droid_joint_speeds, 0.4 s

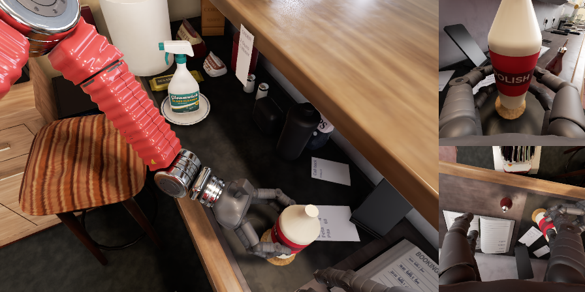R joints 113 27 -90 109 -74 92 172, 441 -59 235, 0 0 -100, -1 100 0, 126, tips 18 -74 147, 18 74 147, -18 74 147, -18 -74 147. L joints -64 138 25 117 -84 -39 -101, 520 92 100, 47 -85 -25, -88 -48 0, 57, tips 19 38 146, 18 -34 146, -18 -32 146, -18 36 146. Torso joints 337. Camera 312 65 584, 38 44 -81, 79 -61 4

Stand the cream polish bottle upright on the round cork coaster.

[0.00, 0.00, 0.00, 0.00, 0.00, 0.00, 0.00, 0.00, 0.000, 0.000, 0.000, 0.000, 0.000, 0.000, 0.000, 0.000, 0.000, 0.000, 0.000, 0.000, -0.11, 0.09, -0.05, -0.10, -0.01, -0.15, 0.01, 0.67, 0.000, 0.000, 0.000, 0.000, 0.000, 0.000, 0.000, 0.000, 0.000, 0.000, 0.000, 0.000, -0.001]
